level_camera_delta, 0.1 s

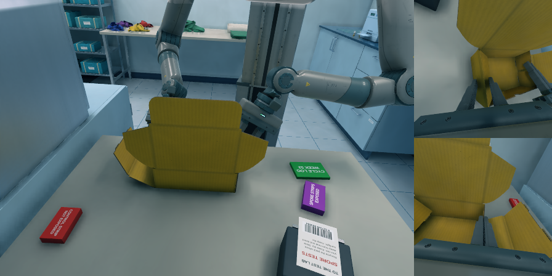R -122 426 526, -8 46 -88, -100 -1 9, 2. L 97 425 553, -45 86 -24, -89 -46 4, 34. Base. Camera 488, 2 55 84, 100 -4 0

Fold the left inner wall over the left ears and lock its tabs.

R501506501500499500498 L500508501491497477490 B500500500
